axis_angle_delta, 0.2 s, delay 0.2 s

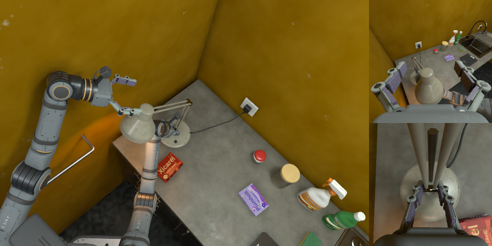R 682 -375 958, 39 -46 -80, -77 -64 0, 31. L 549 -205 1446, 18 -91 -38, -97 -24 11, 106. Camera 84 -253 2197, 46 -12 -88, 2 -99 14

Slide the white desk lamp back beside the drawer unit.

right position: -0.7 -1.9 0.6; rotation: 0.00 0.01 -1.00 5.3; gripper: 0.0
left position: 0.1 0.0 0.0
